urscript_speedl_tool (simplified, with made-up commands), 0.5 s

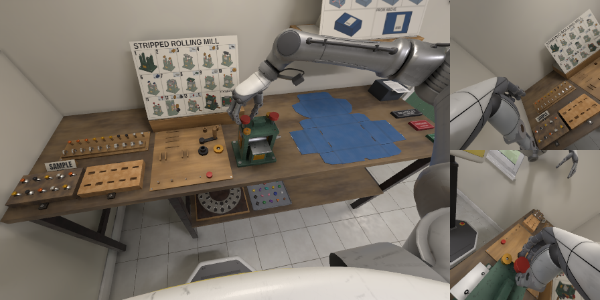R 69 400 458, -1 100 1, -95 -1 -31, 34, tips 15 26 134, 26 76 135, 7 76 135, -11 43 71. L -569 152 219, 0 100 0, 16 0 -99, 104, tips 9 10 133, 25 -112 135, 6 -113 135, -11 -113 131. Base. Head -9 51. Camera 597, 0 78 62, 100 0 0

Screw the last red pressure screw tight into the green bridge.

right: speedl(in_tool([0.000, 0.001, -0.001, 0.01, 0.00, 0.46]), a=5)
right: rq_move(196)
right: set_thumb([-0.001, 0.007, -0.002])
right: set_index([-0.002, -0.005, 0.000])
right: set_middle([0.001, -0.005, -0.002])
right: set_ring([0.000, 0.000, 0.000])
left: speedl(in_tool([0.000, 0.001, 0.000, 0.00, 0.00, 0.00]), a=5)
left: rq_move(0)
left: set_thumb([0.000, 0.000, 0.000])
left: set_index([0.000, 0.000, 0.000])
left: set_middle([0.000, 0.000, 0.000])
left: set_ring([0.000, 0.000, 0.000])
set_base([0.000, 0.000, 0.000])
set_head([0.00, 0.00])
